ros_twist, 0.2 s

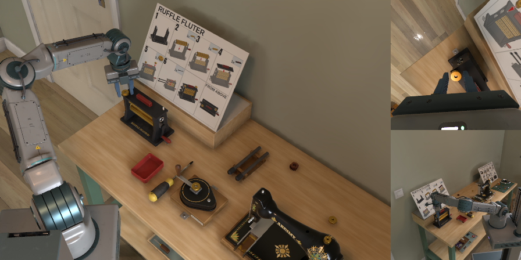R 610 -140 147, 1 0 -100, 24 -97 0, 35. Base. Camera -594 -313 1305, 66 -4 -75, -6 -100 0

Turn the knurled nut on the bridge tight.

twist: {linear: {x: -0.001, y: 0.000, z: 0.001}, angular: {x: 0.00, y: 0.00, z: 0.15}}
gripper: {position: 0.040}
cmd_vel: {linear: {x: 0.000, y: 0.000}, angular: {z: 0.00}}
